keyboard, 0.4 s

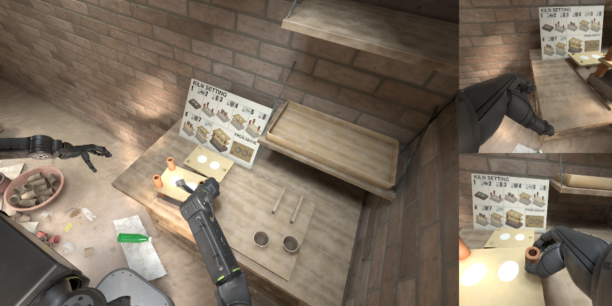R -62 726 441, -38 81 44, 75 -1 66, 22, tips 13 22 104, 18 57 105, 4 57 105, -11 52 102, -23 53 91. L -482 776 572, 56 79 -24, -32 -7 -95, 75, tips 13 5 105, 18 -83 105, 3 -83 105, -11 -84 103, -23 -81 90. Base. Camera 897, 4 77 64, 100 -5 0

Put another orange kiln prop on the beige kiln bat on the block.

R> d1 f1 s1 x15 thumb 0 -4 1 index 0 3 0 middle 0 2 0 L> x1
